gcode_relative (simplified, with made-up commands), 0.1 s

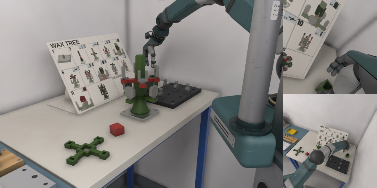R 695 338 922, -8 -1 -100, 91 42 -8, 50, tips 15 14 124, 21 80 125, 4 79 125. Base. Camera -572 439 1220, 94 -5 -34, -5 -100 1

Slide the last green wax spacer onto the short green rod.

G91 G1 X10.1 Y-6.3 Z-9.3 A2.1 B0.0 C-3.0 S50.4
